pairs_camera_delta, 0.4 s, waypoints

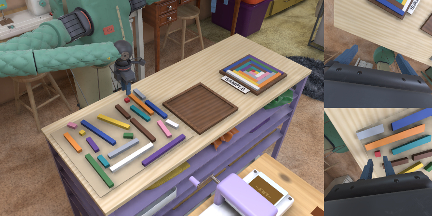R -164 -82 1436, 0 74 67, 56 56 -61, 30. L 293 -519 1599, 0 74 67, -64 52 -57, 110. Camera 983, 0 -74 -67

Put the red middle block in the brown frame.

R: position x=+0 y=+35 z=+32 rotation rx=+0.1 ry=+0.0 rz=+0.0 | L: position x=+0 y=+0 z=+0
